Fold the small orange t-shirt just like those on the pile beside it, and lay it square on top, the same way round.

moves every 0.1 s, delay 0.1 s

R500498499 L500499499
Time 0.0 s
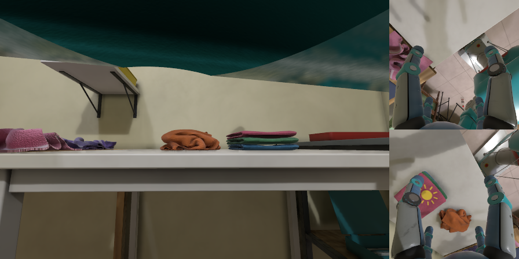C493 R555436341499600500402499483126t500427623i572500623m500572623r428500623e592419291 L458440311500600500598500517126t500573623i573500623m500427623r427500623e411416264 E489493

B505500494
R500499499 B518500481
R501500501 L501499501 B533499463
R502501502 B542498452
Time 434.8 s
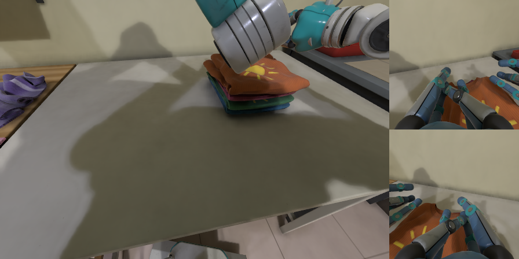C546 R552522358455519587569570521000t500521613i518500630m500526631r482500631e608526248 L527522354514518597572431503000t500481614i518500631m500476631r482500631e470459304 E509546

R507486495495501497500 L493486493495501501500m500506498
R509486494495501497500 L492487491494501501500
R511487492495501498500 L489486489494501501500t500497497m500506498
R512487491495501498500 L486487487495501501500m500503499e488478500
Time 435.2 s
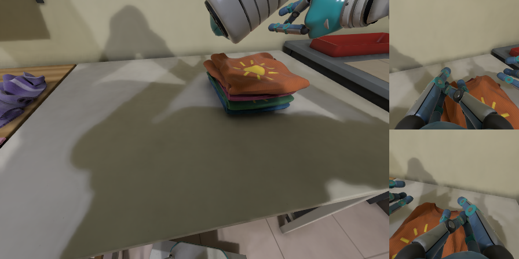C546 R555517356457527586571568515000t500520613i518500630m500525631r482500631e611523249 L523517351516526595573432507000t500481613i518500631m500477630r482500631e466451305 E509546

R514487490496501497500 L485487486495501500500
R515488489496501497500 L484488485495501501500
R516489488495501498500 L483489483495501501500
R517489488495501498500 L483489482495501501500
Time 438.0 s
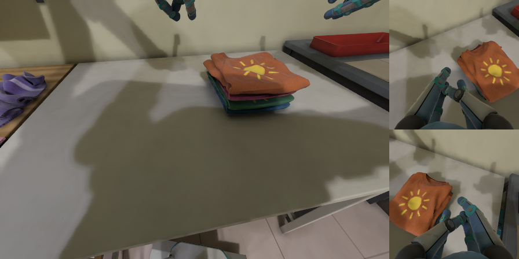C546 R577509349461567563587550501000t500520613i518500630m500525631r482500631e629498253 L500510338525569568583448522000t500480613i518500631m500476630r482500631e432425304 E509546

R497506509493494494500m500496499 L500506511489505503500e500496498
R498506509492494494500 L501507510489505503500e503495498
R498506509492494493500 L502507509489506502500e504499500
R497507509492494493500 L501508509489506502500
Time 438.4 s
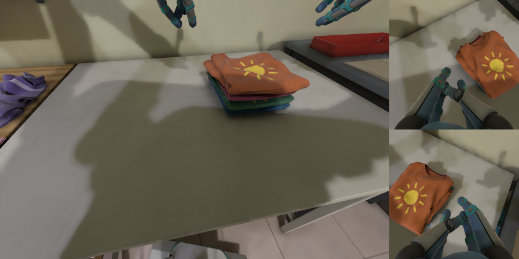C546 R576513354462577551591542504000t500520613i518500630m500524631r482500631e624494261 L501514343527580553587456523000t500480613i518500631m500476630r482500631e431424303 E509546

R497508509492493493500 L501508510489506503500t500499498
R498509507492493494500 L503509508489506503500t500498498
R498509507492494494500 L503509507489506503500t500498498
R497509507492494493500 L502509507488506503500
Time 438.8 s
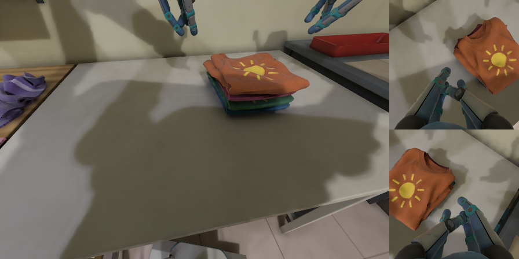C546 R575518357465586537594534509000t500520613i518500630m500524631r482500631e617489270 L502518347527589537590463522000t500480613i518500631m500477630r482500631e433427304 E509546

R497509506492493493500 L502510506488506503500
R498509504492493493500 L502511504488506503500
R498509503492493493500 L503510503489506502500
R498510503492494494500 L503510503489506502500
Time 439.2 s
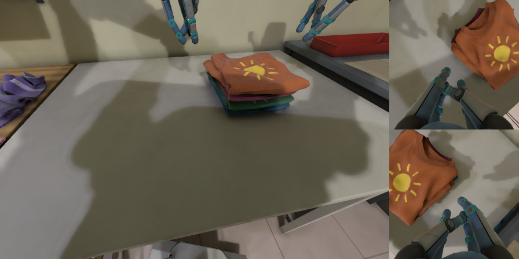C546 R574523360471593522595526515000t500520613i518500630m500524631r482500631e609485277 L503523350525595518594471520000t500480613i518500631m500477630r482500631e432438309 E509546

R498510502494494494500 L502510502490506502500
R499509501496496496500 L503510501494504501500
R499509500498498498500m500497499 L503510500497502501500
R498510500 L503510500
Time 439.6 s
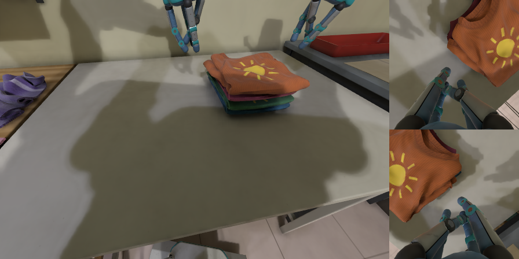C546 R574528360476596512596521520000t500520613i518500630m500524631r482500631e600482283 L504528351524597505596476517000t500480613i518500631m500477630r482500631e434448312 E509546

R498511500 L502511501
R498511499 L502511500
R497511499m500497500 L502511500
R498510499 L502510500
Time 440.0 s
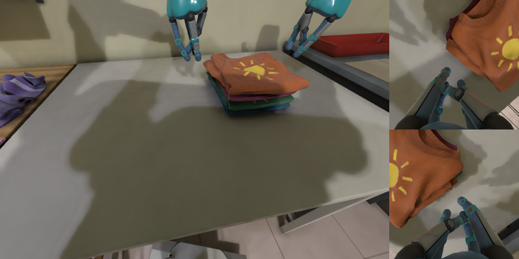C546 R573533361477597512596521520000t500520613i518500630m500524630r482500631e598484283 L506534351523597504596476516000t500480613i518500631m500477630r482500631e437452313 E509546

R498510499t500503498 L502510500
R498510499t500502498 L502510500
R498509499 L502509500
R498507499t500501499 L501507500
